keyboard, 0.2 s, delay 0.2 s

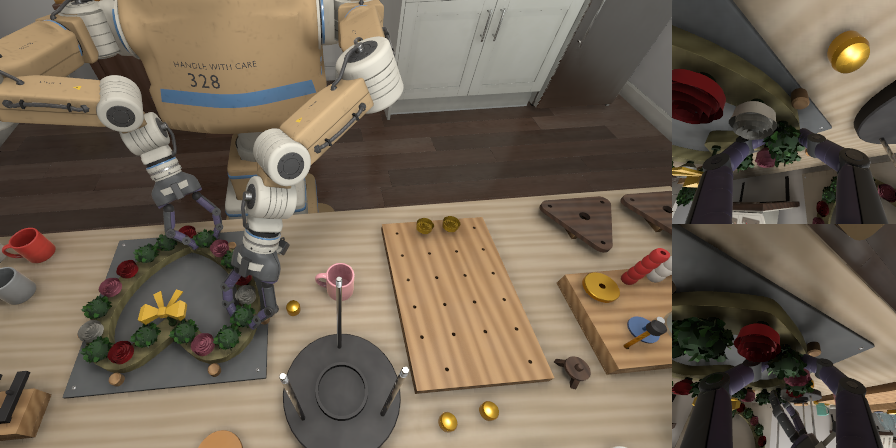R -293 603 435, 33 82 -46, 82 0 58, 30, tips 0 -21 145, 0 25 145. L -175 603 258, -28 82 -50, 87 0 -49, 30, tips 0 22 145, 0 -24 146. Base. Camera 655, -1 79 62, 100 1 0

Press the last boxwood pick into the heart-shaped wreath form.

R> f1 x15 L> x15
